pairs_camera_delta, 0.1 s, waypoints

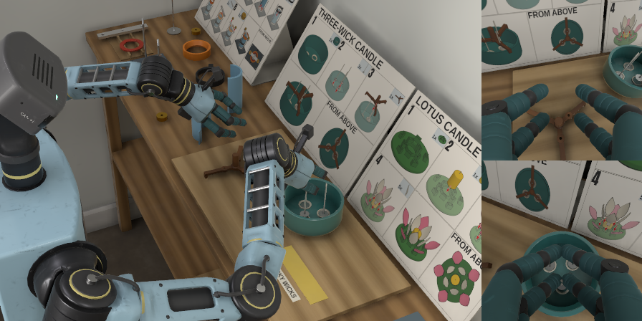R 146 37 1620, 45 23 86, 76 41 -50, 0, tips 19 -7 130, 19 7 130, -19 8 131, -19 -8 131. L -16 -88 1731, 75 40 53, 20 62 -76, 28, tips 19 22 131, 19 -22 131, -19 -22 131, -19 22 131. Base. Camera 1188, 0 -77 -63

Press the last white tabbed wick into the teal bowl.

R: position x=+0 y=+1 z=+1 rotation rx=+0.1 ry=+0.0 rz=+0.0 grip=+1 thumb thumb_x=+0 thumb_y=+2 thumb_z=-1 index index_x=+0 index_y=-3 index_z=-1 middle middle_x=+0 middle_y=-4 middle_z=-2 ring ring_x=+0 ring_y=+4 ring_z=-2 | L: position x=+0 y=+0 z=+0 rotation rx=-0.3 ry=+0.3 rz=+0.3 grip=-1 thumb thumb_x=+0 thumb_y=+0 thumb_z=+0 index index_x=+0 index_y=+0 index_z=+0 middle middle_x=+0 middle_y=+0 middle_z=+0 ring ring_x=+0 ring_y=+0 ring_z=+0 | base forward=+0 left=+0 turn_left=+0.0
